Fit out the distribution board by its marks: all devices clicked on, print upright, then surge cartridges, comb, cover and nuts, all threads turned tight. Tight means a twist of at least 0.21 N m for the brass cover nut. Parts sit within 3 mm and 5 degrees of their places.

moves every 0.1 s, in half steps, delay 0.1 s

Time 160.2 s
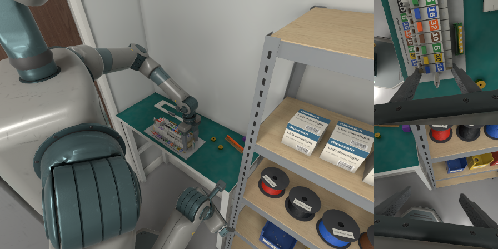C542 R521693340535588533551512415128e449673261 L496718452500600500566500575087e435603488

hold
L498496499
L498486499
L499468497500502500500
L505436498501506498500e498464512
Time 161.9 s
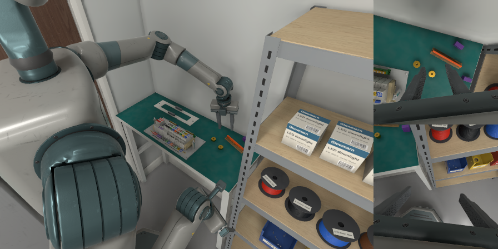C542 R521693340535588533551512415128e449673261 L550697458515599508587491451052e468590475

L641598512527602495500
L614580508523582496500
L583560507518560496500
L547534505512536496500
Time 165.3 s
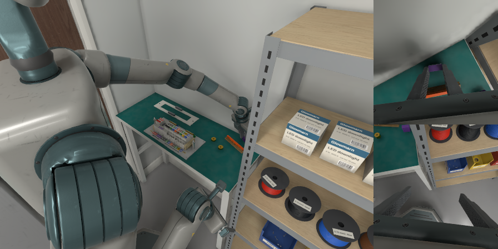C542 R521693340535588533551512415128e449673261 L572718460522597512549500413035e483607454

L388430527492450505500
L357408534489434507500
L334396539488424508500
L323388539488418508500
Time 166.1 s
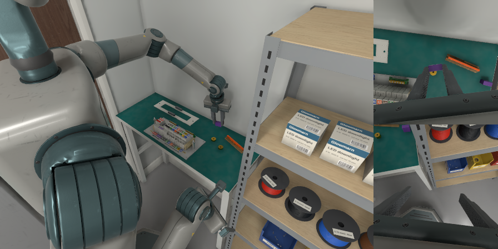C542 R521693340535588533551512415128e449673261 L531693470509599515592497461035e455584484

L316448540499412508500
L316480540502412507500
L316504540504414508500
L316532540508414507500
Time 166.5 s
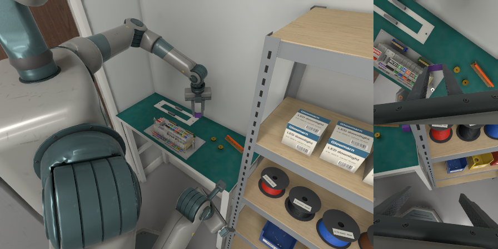C542 R521693340535588533551512415128e449673261 L500684477497599516599501513035e429578495

L321548540511414506500
L328558538512418507500e396522510
L339560536513424505500
L368550528511438504500
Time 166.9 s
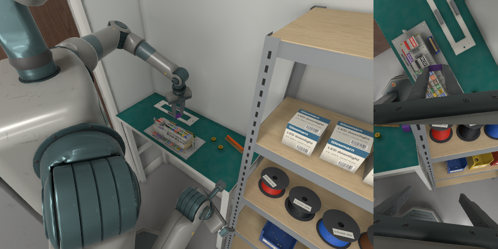C542 R521693340535588533551512415128e449673261 L476690483488598517586502551035e415580497

L403536519509454503500
L443520511
hold
L489502500502496501500
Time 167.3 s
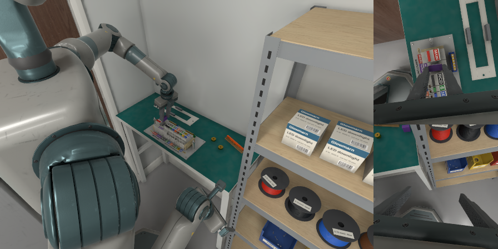C542 R521693340535588533551512415128e449673261 L458697487481597517568500573035e405583497

hold
hold
hold
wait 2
L501496496
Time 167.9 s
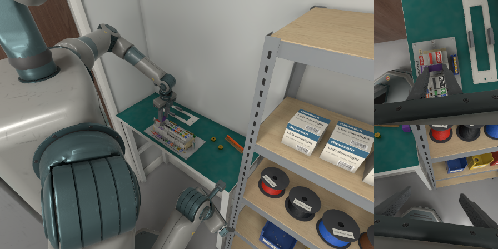C542 R521693340535588533551512415128e449673261 L457698487480596517567500574035e404583497

hold
hold
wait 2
L499506497
L501514498501498498500
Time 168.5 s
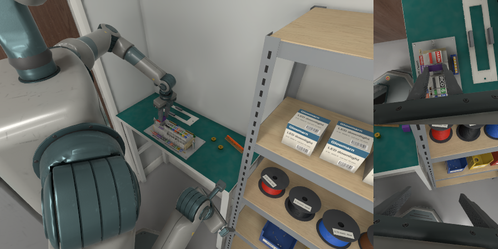C542 R521693340535588533551512415128e449673261 L457698487480596517567500574035e404583497

L501524498
L501528498
L499528497
L497526497
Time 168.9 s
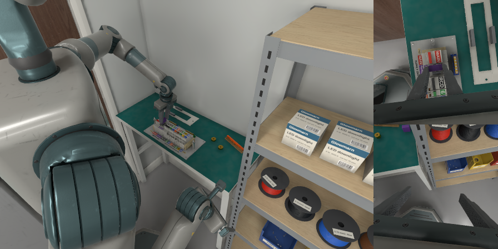C542 R521693340535588533551512415128e449673261 L457701487481597517566500575035e405585497

L499522497
L500518496
L499514497
L499512497
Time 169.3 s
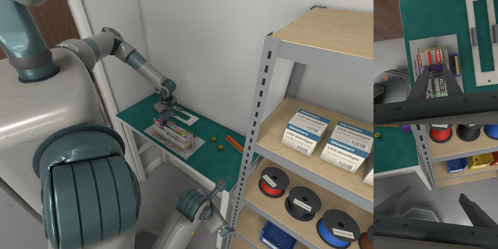C542 R521693340535588533551512415128e449673261 L457705487481597518566499575035e407587496

L499512497
hold
hold
L499516497
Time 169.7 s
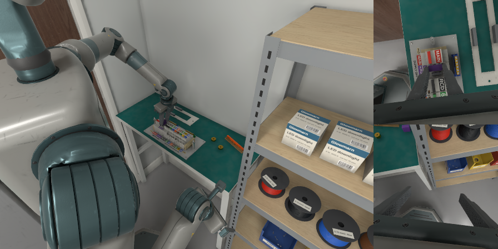C542 R521693340535588533551512415128e449673261 L457705487480596518566499575035e408587496

L499522497
L499528497
L499532497
L499532497
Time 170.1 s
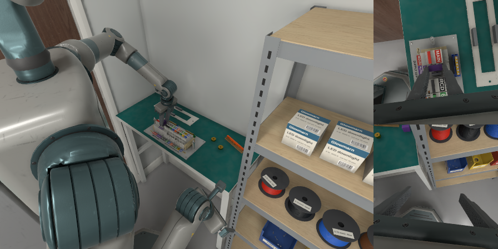C542 R521693340535588533551512415128e449673261 L457706487479596519566499575035e409588496

L499528497495502496500
L499516497
L499504497e493492502
L499500497
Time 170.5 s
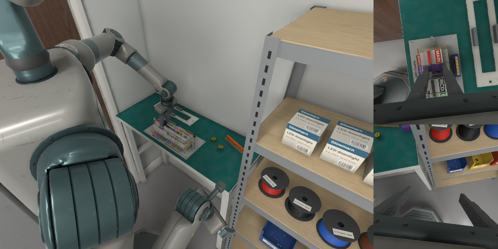C542 R521693340535588533551512415128e449673261 L457706487480596518566499575035e408588496

L499496497
hold
hold
hold
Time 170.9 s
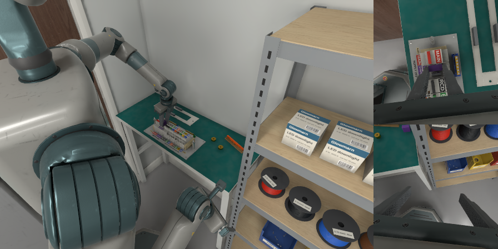C542 R521693340535588533551512415128e449673261 L457706487481597517566500575035e408587496

L500496496500500500510
L500496496500500500506
hold
hold
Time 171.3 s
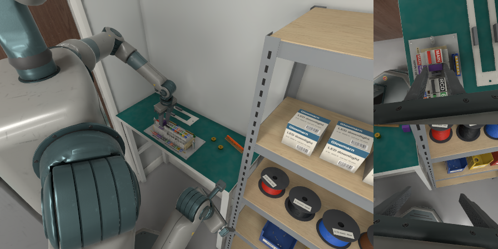C542 R521693340535588533551512415128e449673261 L457706487481597517566500575041e408587496

L499496497
L501484498
L504470495
L520452486501494496500
L541442475503486493500
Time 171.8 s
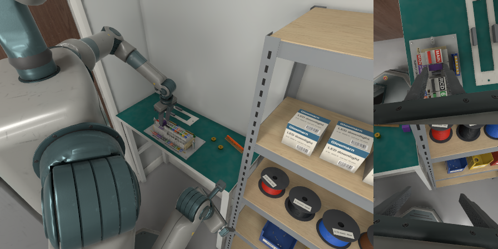C542 R521693340535588533551512415128e449673261 L457703487481597517566499575041e407586496

L574448455506472485500
L604464438505462481500
L628482426507454475500e591516491
L641492420506450472512
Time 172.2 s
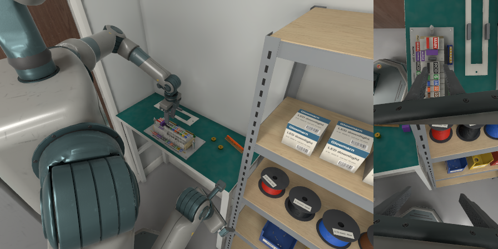C542 R521693340535588533551512415128e449673261 L472696479487598517551492585041e414585496

L645496415504446472500
L647496414502446471500
L648496412502446471500
L648496412501446468500e608538461
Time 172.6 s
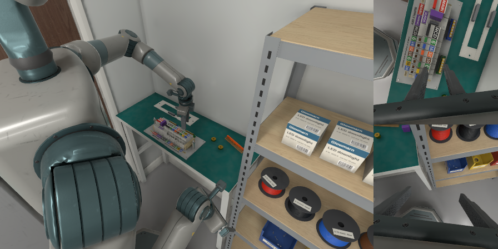C542 R521693340535588533551512415128e449673261 L492696468496598517527484595041e427589494

L648498412501446468500e609538455
L650498413499444470500e606538450
L650502413497446469500e602544444
L647508414494446470500e598552436
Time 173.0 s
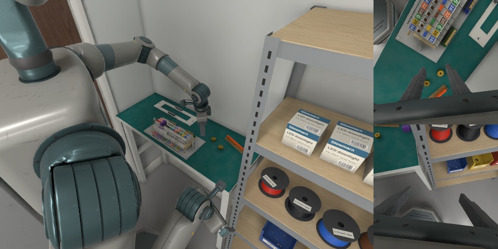C542 R521693340535588533551512415128e449673261 L518696453507598518491483598053e448597485

L647522414492446469500e595558429
L647536414492446469500e595566418
L649548415490446469500e592572406
L647556414490448469500e587576398
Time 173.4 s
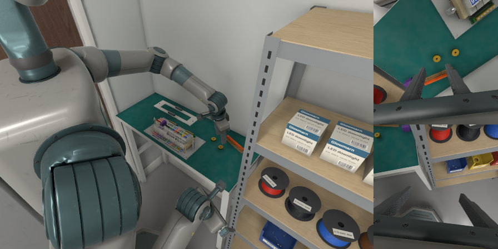C542 R521693340535588533551512415128e449673261 L542701440517597517460491591053e464606473

L640556417490450471500e578572394
L626554425489454472500e569566395
L598542443491464478500
L570530460494474483500
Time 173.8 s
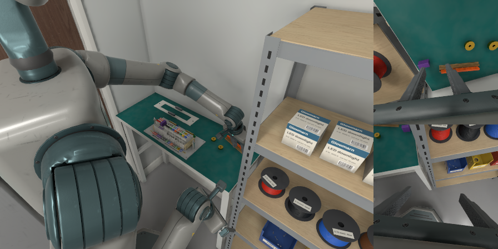C542 R521693340535588533551512415128e449673261 L562709428526595517438503578053e475616457

L540516479
hold
L505500498
hold
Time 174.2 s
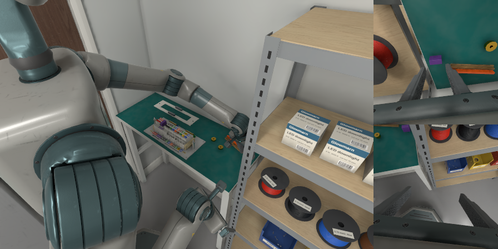C542 R521693340535588533551512415128e448673261 L568712426529594518433507574053e478619452

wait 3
L497500501
hold
hold
L496510500501500498500
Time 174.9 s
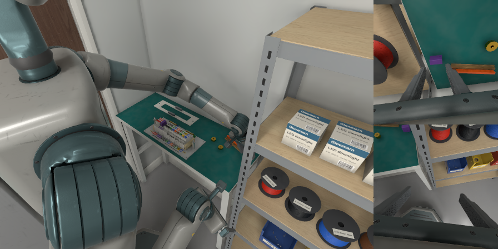C542 R521693340535588533551512415128e448673261 L568712426530594518433507574053e478619452

L494520500
L492528499
L494528498
L496522499
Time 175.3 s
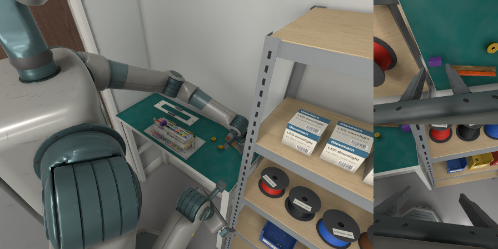C542 R521693340535588533551512415128e448673261 L567715426530594518433507574053e477621451

L498516499
hold
hold
L498500499
